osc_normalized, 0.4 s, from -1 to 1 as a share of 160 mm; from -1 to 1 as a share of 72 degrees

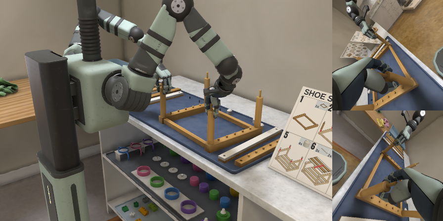R 378 -260 156, 0 0 -100, 32 95 0, 17, tips 9 23 104, 20 54 105, 5 52 103, -8 34 50. L 393 65 157, 1 1 -100, -11 99 1, 27, tips 14 -20 104, 20 -59 105, 5 -60 105, -8 -33 52. Base. Camera -428 -1072 634, 55 75 -38, 80 -60 -2

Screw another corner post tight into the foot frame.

[-0.002, -0.009, -0.001, 0.001, -0.002, -0.511, 0.93, 0.000, 0.000, 0.000, 0.000, 0.000, 0.000, 0.000, 0.000, 0.000, 0.000, 0.009, -0.012, -0.014, 0.007, 0.000, -0.007, 0.000, 0.513, 0.29, -0.007, 0.006, 0.000, 0.000, -0.006, 0.000, 0.000, 0.000, 0.000, 0.000, 0.001, 0.015, 0.000, 0.000, 0.000]
